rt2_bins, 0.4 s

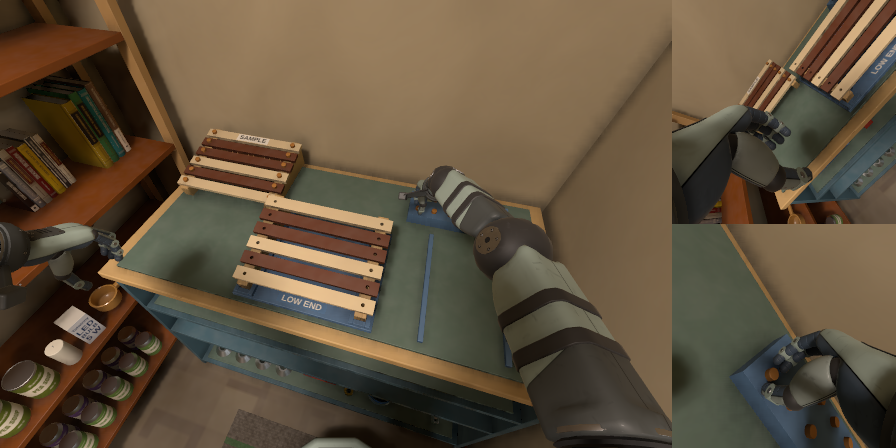R 734 -238 57, 0 -1 -100, 99 -10 0, 24, tips 12 21 104, 20 58 105, 6 57 105, -8 34 56. L 397 380 257, 1 -1 -100, -94 34 -1, 45, tips 13 -11 104, 18 -68 105, 3 -68 106, -11 -68 102. Base. Head 0 49. Camera 133 1 670, 66 0 -75, 0 -100 0

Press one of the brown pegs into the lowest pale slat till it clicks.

0 128 129 126 128 128 128 184 128 129 128 128 127 128 128 127 128 128 128 128 128 128 128 128 128 128 113 128 128 128 128 128 128 128 128 128 128 128 128 128 128 128 128 128
